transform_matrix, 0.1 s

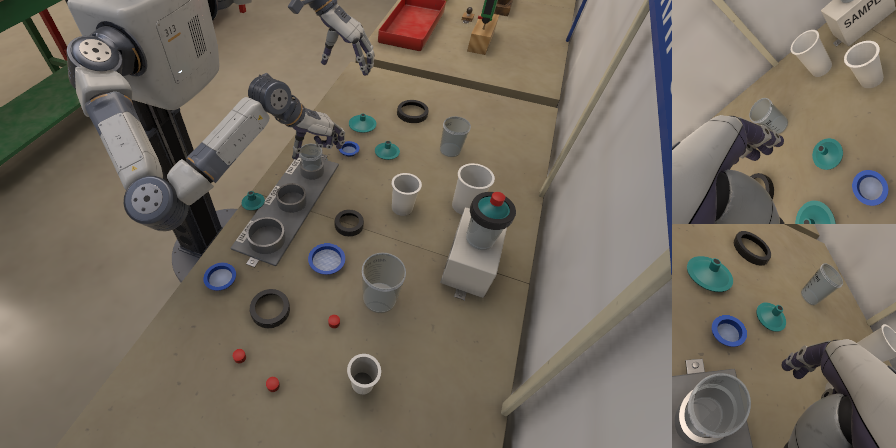R 499 -45 1026, 0 0 -100, 68 73 0, 96, tips 15 -11 123, 24 104 125, 7 104 125, -10 40 64, -21 39 59. L 493 154 1149, 0 0 -100, -100 0 0, 96, tips 15 12 123, 21 -106 124, 4 -106 125, -13 -107 122, -28 -104 102. Base. Camera 867 -770 1731, -25 57 -78, 92 39 -1
right matrix: -0.731 0.682 0.000 0.499 0.682 0.731 -0.001 -0.045 -0.001 -0.001 -1.000 1.026; gripper: 0.096; thumb: 0.015 -0.011 0.123; index: 0.024 0.104 0.125; middle: 0.007 0.104 0.125; ring: -0.010 0.040 0.064; little: -0.021 0.039 0.059
left matrix: 0.000 -1.000 0.000 0.493 -1.000 0.000 -0.001 0.154 0.001 0.000 -1.000 1.149; gripper: 0.096; thumb: 0.015 0.012 0.123; index: 0.021 -0.106 0.124; middle: 0.004 -0.106 0.125; ring: -0.013 -0.107 0.122; little: -0.028 -0.104 0.102
base: 0.000 0.000 0.000

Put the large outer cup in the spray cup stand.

right matrix: -0.682 0.731 0.000 0.539 0.731 0.682 -0.001 -0.086 -0.001 -0.001 -1.000 1.034; thumb: 0.015 -0.011 0.124; middle: 0.006 0.105 0.125; ring: -0.010 0.040 0.066; little: -0.021 0.039 0.060
left matrix: -0.001 -1.000 -0.001 0.493 -1.000 0.001 0.000 0.153 0.000 0.001 -1.000 1.149
